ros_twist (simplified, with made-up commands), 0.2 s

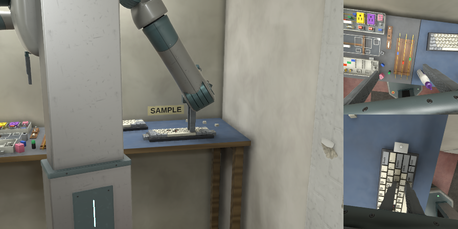R 319 -608 844, 0 0 -100, -97 26 0, 25. L 569 -19 1072, 0 0 -100, 0 -100 0, 128. Base. Camera -1197 268 1334, 87 -44 -24, -45 -89 0

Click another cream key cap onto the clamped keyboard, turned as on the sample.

right_twist: {linear: {x: 0.042, y: -0.075, z: 0.059}, angular: {x: -0.08, y: 0.01, z: 0.09}}
right_gripper: {position: 0.033}
left_twist: {linear: {x: 0.000, y: 0.000, z: 0.000}, angular: {x: 0.00, y: 0.00, z: 0.00}}
left_gripper: {position: 0.128}
cmd_vel: {linear: {x: 0.000, y: 0.000}, angular: {z: 0.00}}
